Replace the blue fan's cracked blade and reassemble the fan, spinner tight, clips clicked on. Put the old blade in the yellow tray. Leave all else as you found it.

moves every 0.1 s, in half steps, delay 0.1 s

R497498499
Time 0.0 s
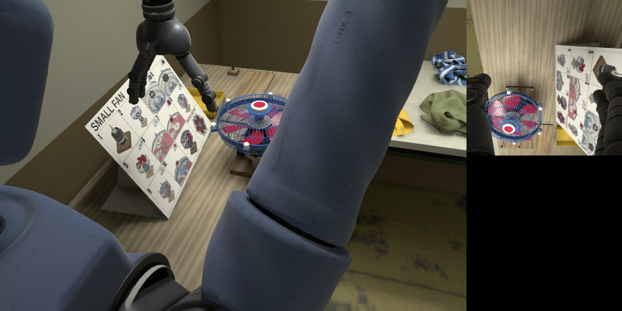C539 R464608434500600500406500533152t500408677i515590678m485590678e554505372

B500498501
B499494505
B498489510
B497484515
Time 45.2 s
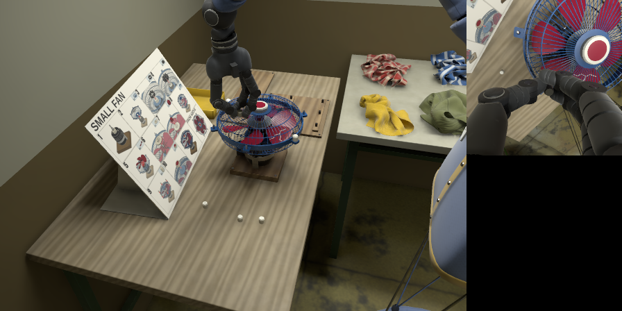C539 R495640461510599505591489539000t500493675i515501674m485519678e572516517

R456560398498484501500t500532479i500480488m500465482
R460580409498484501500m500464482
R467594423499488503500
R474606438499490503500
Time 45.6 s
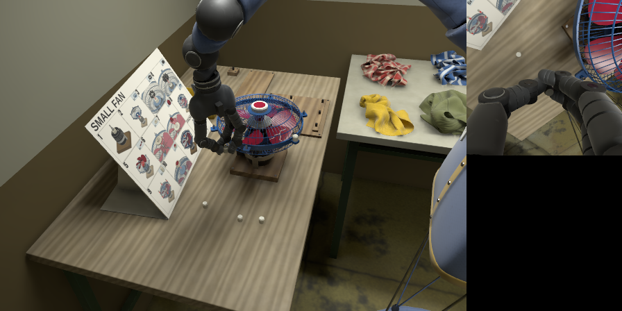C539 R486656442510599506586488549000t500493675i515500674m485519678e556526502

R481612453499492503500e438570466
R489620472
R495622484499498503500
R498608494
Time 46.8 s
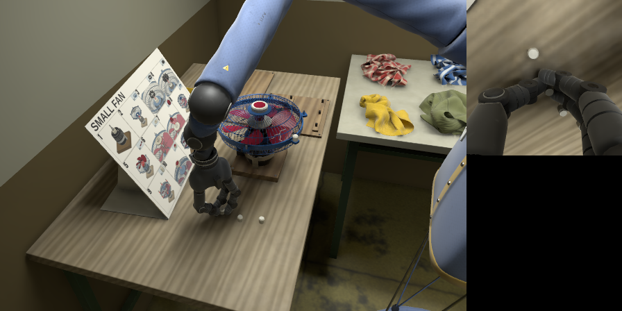C539 R483695435509599506584490553000t500493675i515501674m485519678e539551497

Rt500506497i500497498m500492497
Rt500499500i500501500m500501500
Rt500498500i500502500m500502500
Rt500496500i500502500m500502500
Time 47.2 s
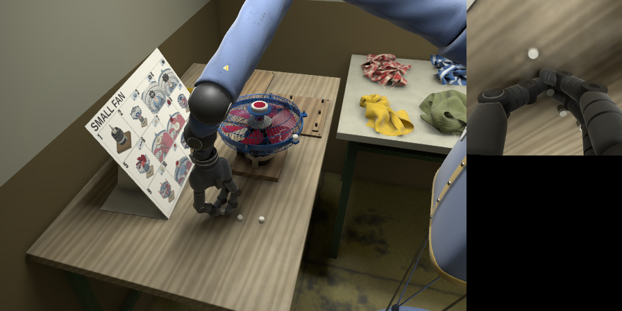C539 R483695435509599506584490553000t500492675i515503674m485522679e539551498

Rt500495500i500504500m500502499
Rt500485502i500516503m500508499
Rt500485502i500518503m500509499
Rt500484503i500515503m500505500
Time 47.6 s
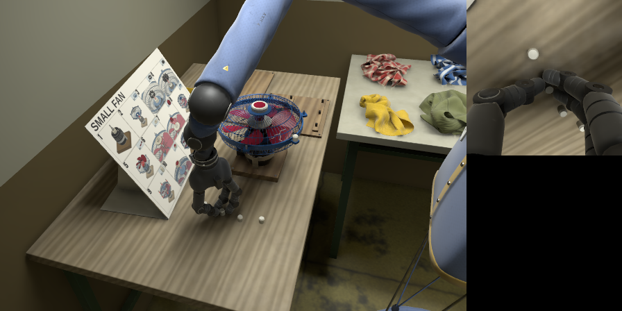C539 R483695435509599506584490553013t500485674i515514676m485529678e539551498

Rt500485503i500508501m500499500
R501500497t500486504i500504501m500495500
R501484497t500486504m500494500e503490493
R501464497t500488504i500502501m500495500
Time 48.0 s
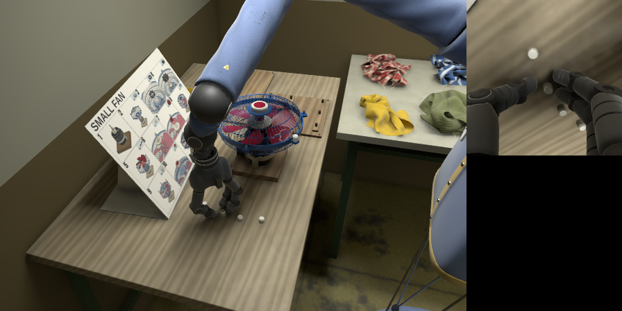C539 R483694435509599506584490553029t500473677i515522677m485526678e539550497

R502434499t500497501
R504408500t500505499
R507388500t500507498
R512378504e543428501
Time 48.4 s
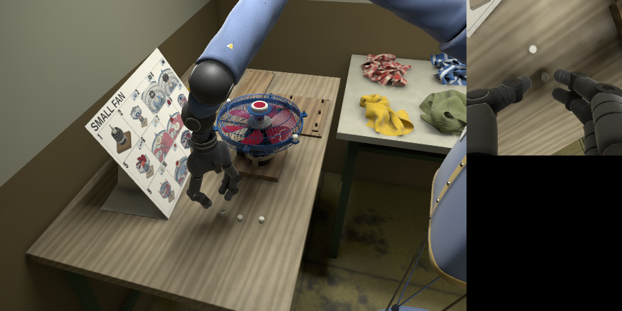C539 R483676435508600506584490553029t500472677i515523678m485523678e546538498

R528380510501502497500t500503500e553426511
R549388521501504497500e561430528
R567402531500506500500
R580412536502508499500
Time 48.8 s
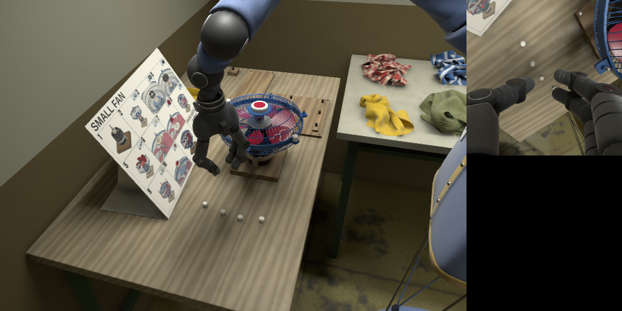C539 R493653439508600506586491551026t500475677i515523678m485523678e560523505

R595434544501510497500
R604454547501510497500
R611470550501510497500e576478577
R611482550500510496500e575484576
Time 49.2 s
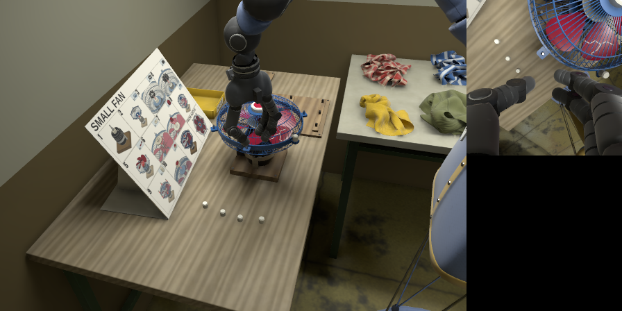C539 R514642449508600505589491545026t500475677i515523678m485523678e576515521

R608504550500510496500e565502575
R597528544501510497500e548518571
R575536532501508497500e529522553
R551530520
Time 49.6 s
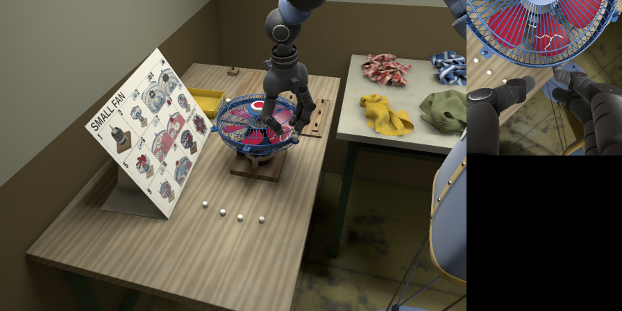C539 R534646459508600504592491539026t500475677i515523678m485523678e588516535

R524516508501502497500
R509506499
hold
hold
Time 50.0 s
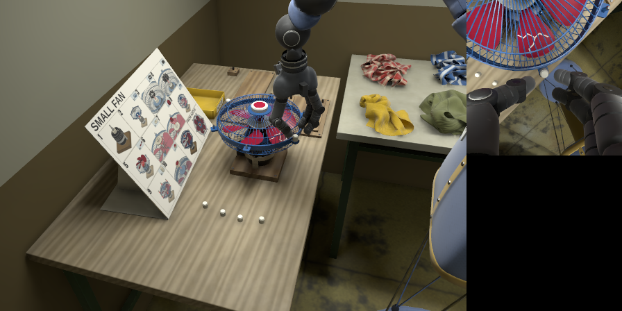C539 R537649460510599504592490538026t500475677i515523678m485523678e589518537

R502514499
R499532498
R499538498
R499530498
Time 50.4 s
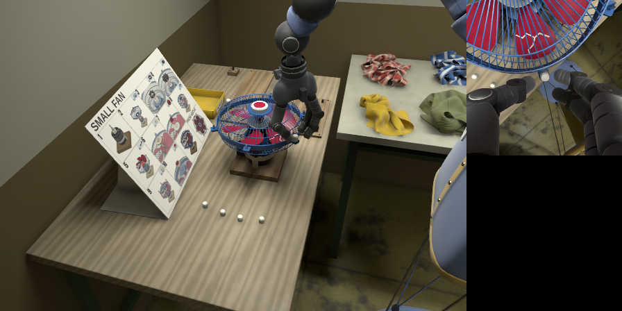C539 R537654461510599504592489538026t500475677i515523678m485523678e585521537

R502516496
hold
hold
hold
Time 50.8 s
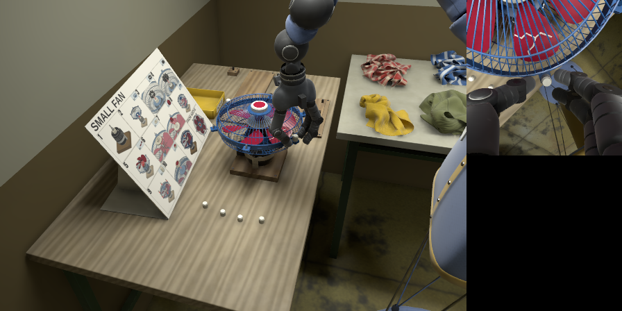C539 R537656461510599504592489538025t500475677i515523678m485523678e584522538

Rt500505500i500496500m500497500
Rt500506500i500495500m500496500
Rt500506500i500495500m500496500
Rt500506500i500495500m500496500
Rt500506500i500495500m500496500
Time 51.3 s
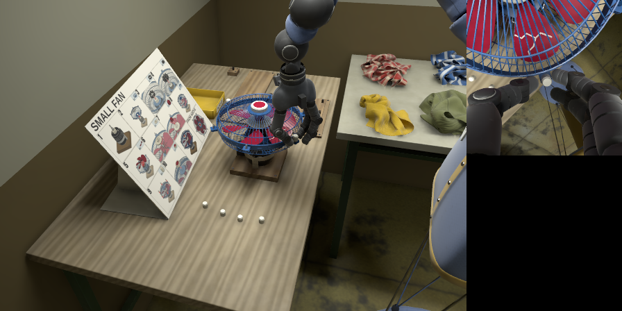C539 R537656461510599504592489538015t500481677i515519678m485520678e584522538

Rt500506500i500495500m500496500
Rt500506500i500499500m500496501
Rt500500499i500500499m500496500
Ri500500499m500495500
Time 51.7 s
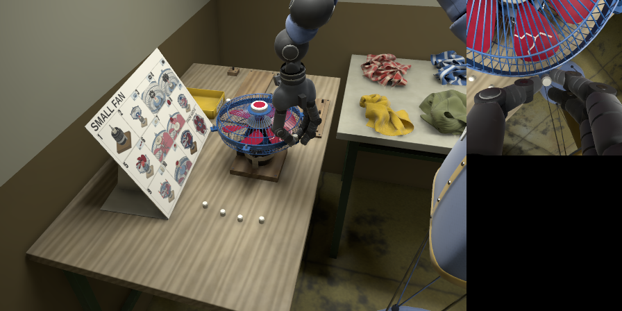C539 R537656460510599504592489538007t500487677i515517679m485515678e584522538

R501498497t500499499m500494499
Rm500495500
Rm500495500
Rt500507497i500494498m500496498
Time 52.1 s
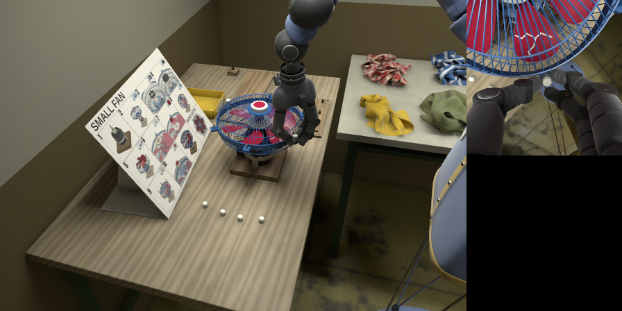C539 R537656461510599504592489538005t500486676i515517678m485509678e584522538

Rt500522489i500482493m500485492
Rt500534480i500472487m500476486
Rt500534478i500468484m500477486
Ri500467483m500480488
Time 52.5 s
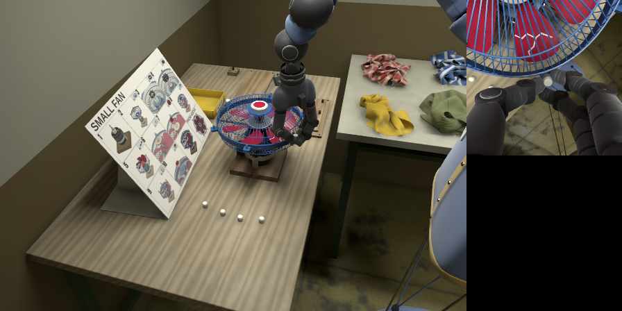C539 R537656461510599504592489538000t500491674i515517678m485500674e584522538

Ri500466483
Rt500530481i500468484m500483490
Rt500525486i500472487m500486493
Rt500520489i500476489m500490495
Rt500515493i500480492m500494497
R501494497t500512494i500482493m500496498
R501484497
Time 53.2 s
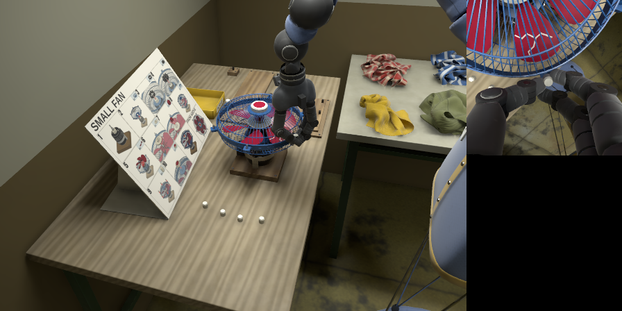C539 R537656461510599504592489538000t500491675i515517678m485500674e584522538

R501470497
R501462497e521480499
R502468496e519482497
R502480496
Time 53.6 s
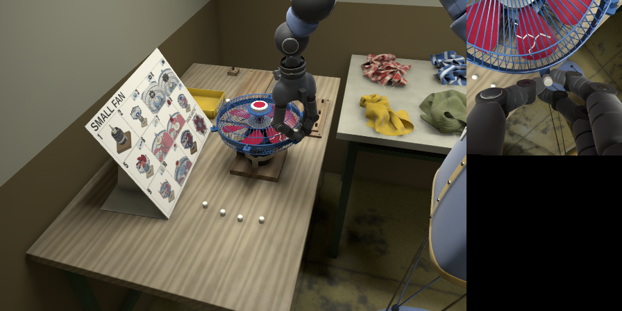C539 R537651461510599504592490538000t500490675i515517678m485501674e588518537

R501492497
hold
hold
R495490477500494500500
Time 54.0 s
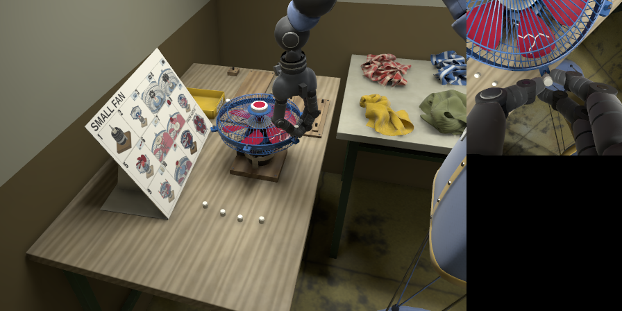C539 R537649461510599504592489538000t500490675i515517678m485501674e588518537

R488482451500486500500
R478490417500478500500
R471510400500474500500e431496423
R473552410500476500500e417518427
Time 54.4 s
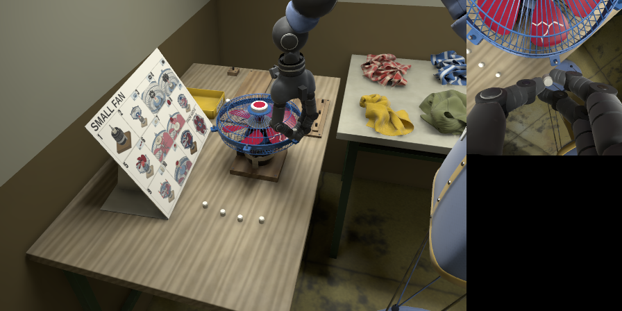C539 R533648449509599505587489549000t500490675i515517678m485501674e578516524

R480588428500480500500t500517492i500479491m500492496e411546443
R486610445498486501500t500521490i500475489m500489495e411566457
R487616451498488501500t500524487i500473487m500487493e414572458
R489616453499486503500t500527484i500470485m500484491e417576456
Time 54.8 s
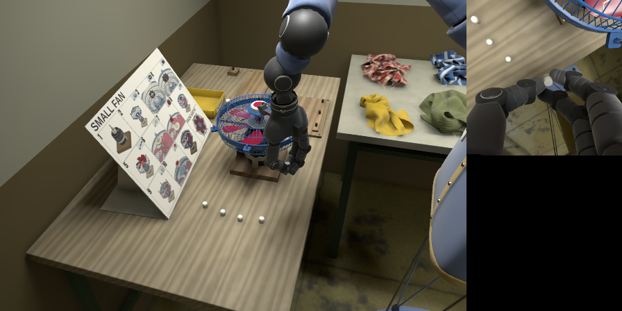C539 R528667434509599507579488560000t500491675i515517678m485500674e559527512

R489612453499486503500t500530481i500467483m500482489e423578454
R492596462499490503500t500532480i500465482m500481488e438570463
R495576474499494503500i500465481m500481488e454560477
R498552489e473542491
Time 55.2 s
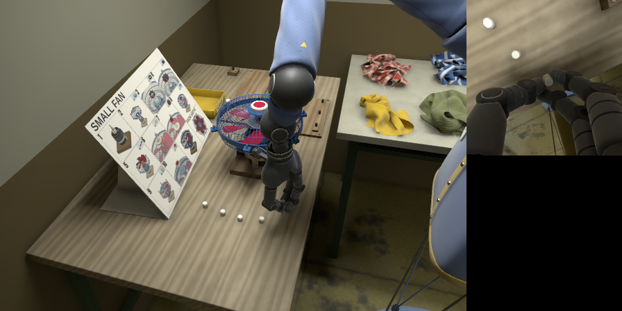C539 R526689426509599508574488567000t500492674i515517678m485499673e545541502

R501532497e484526498
R502514499e494514502
Rt500527484i500468484m500484491
Rt500522488i500471486m500488493
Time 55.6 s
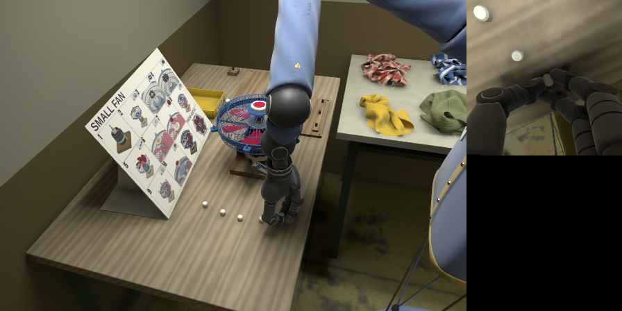C539 R526695425508599507573489567000t500492674i515517678m485499673e544544502

Rt500521489i500472487m500489494
Rt500514493i500480491m500493496
Rt500505498i500493498m500497499
Rt500499500i500501500m500501500
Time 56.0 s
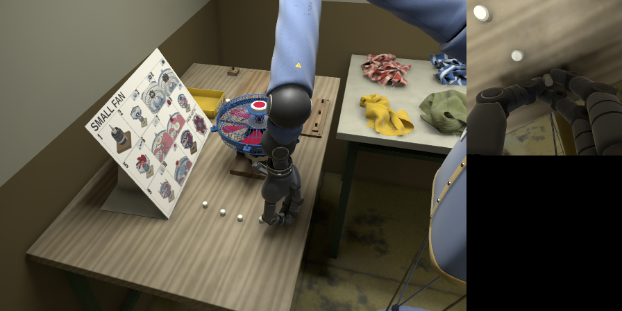C539 R526695425508599507573489567000t500491675i515518678m485500674e544544502

Rt500498500i500501500m500501500
Rt500497500i500502500m500502500
Rt500495500i500502499m500504500
Rt500488501i500509499m500517502
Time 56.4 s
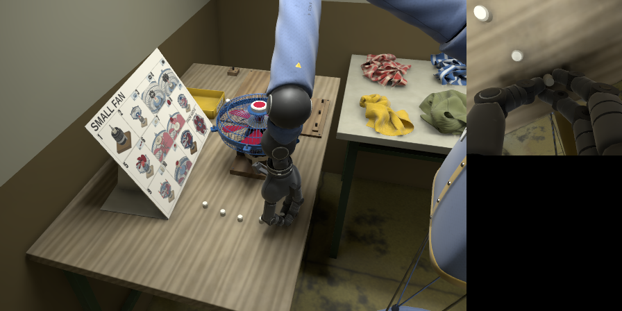C539 R526695425508599507573489567000t500489674i515521679m485501674e544544502

Rt500487502i500509499m500519504
Rt500487503i500505500m500517503
Rt500488503i500498500m500509502
R501498497t500488503i500495500m500505501
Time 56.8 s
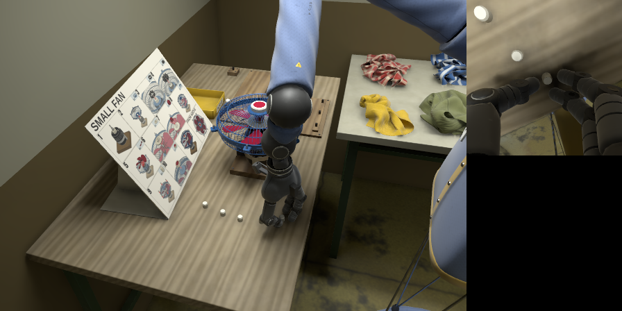C539 R526695425508599507573489567021t500481674i515528678m485521677e544544502

R501484497t500488504
R499464498t500490503
R496436505t500498501
R494414513500498500500t500504499e542444521
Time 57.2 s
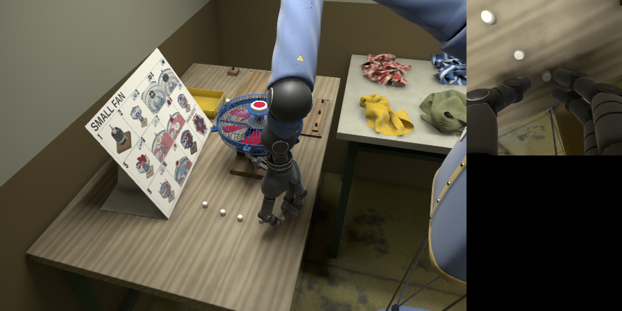C539 R525688426507599507573490567031t500469678i515524678m485523678e547539504

R491398523500496500500t500506499e555432526
R487386528e563428528
R486384530501496497500e568432528
R484384534501496497500e568434525
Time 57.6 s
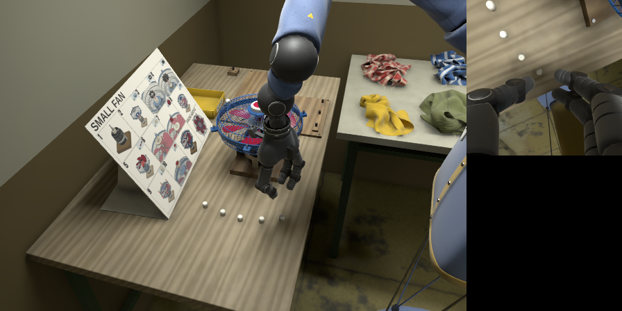C539 R523665432507599507572490569026t500475677i515523678m485523678e561524509

R480392546502494499500e567442526
R474398559502492499500e568448528
R467420578502492499500e560462530
R460436593502490499500e554472532
